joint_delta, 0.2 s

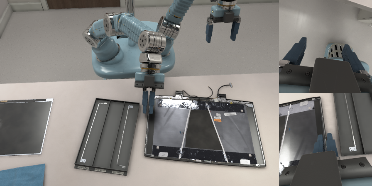R joints -43 56 -37 32 -15 65 35, 734 -8 28, 72 -15 -68, -21 -98 0, 10. L joints -13 2 -5 72 -21 93 1, 459 321 75, 25 0 -97, -1 -100 0, 90. Torso joints 251. Camera 1211 -85 716, -62 6 -78, 12 99 -1

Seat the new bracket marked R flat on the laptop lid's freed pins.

R479470494533492501499540
